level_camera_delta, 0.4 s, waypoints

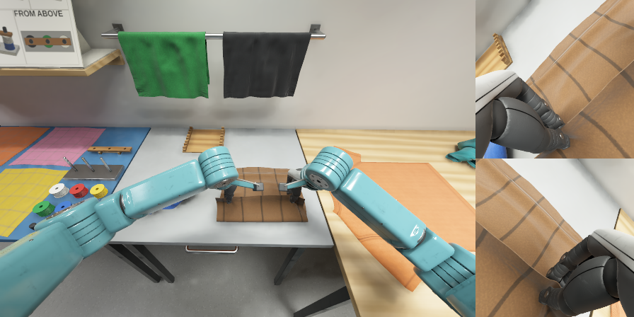R 168 484 314, 0 98 -18, 1 18 98, 0, tips 16 42 124, 21 54 125, 5 51 125. L -24 485 315, 0 98 -18, -1 -18 -98, 0, tips 13 -40 125, 19 -51 126, 4 -49 127. Base. Head 0 45. Camera 1290, 0 71 71, 100 0 0

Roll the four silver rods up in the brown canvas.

R500513510487500501500t501515494i499491496m500495497 L500513511488500500500t504479492i501513495m501508496 E500500
